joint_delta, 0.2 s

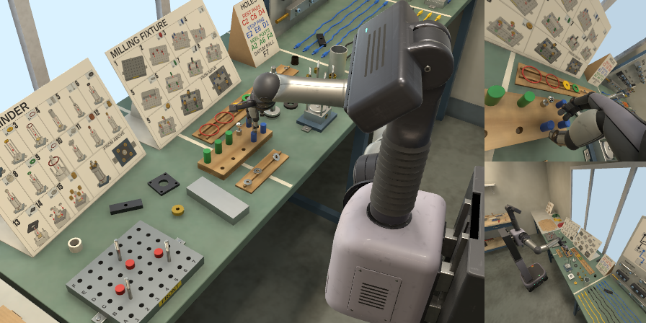R joints 154 93 23 99 -128 -75 74, 445 -506 921, 0 1 -100, 50 -87 -1, 26, tips 13 20 105, 20 58 106, 5 59 105, -8 34 55. Torso joints 754. Base. Camera 54 645 1819, 26 -72 -65, -94 -34 -1

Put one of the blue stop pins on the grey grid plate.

R448501547493499508495500t500500500i500500500m500500500r500500500 B500500500
